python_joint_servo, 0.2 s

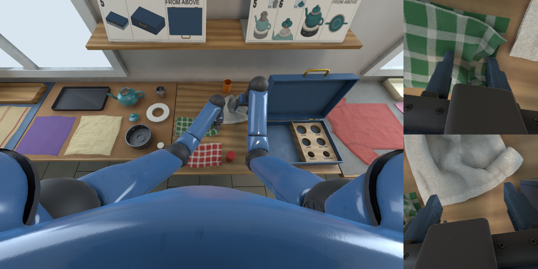R joints 3 24 92 1 -103 -3, 608 -239 110, 21 0 -98, 0 -100 0, 90. L joints -32 32 61 -1 -94 32, 543 -69 15, 0 1 -100, 0 -100 -1, 47. Torso joints 678. Base. Head 0 63. Camera 94 0 784, 45 0 -89, 0 -100 0
right.servo_j([0.051, 0.412, 1.605, 0.014, -1.806, -0.048])
right.gripper.move(0.090)
left.servo_j([-0.556, 0.567, 1.066, -0.010, -1.640, 0.551])
left.gripper.move(0.047)
torso.move(0.678)
base.move(0.000, 0.000, 0.000)
head.move(0.002, 1.099)

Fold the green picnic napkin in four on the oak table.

left.servo_j([-0.556, 0.569, 1.057, -0.010, -1.633, 0.551])
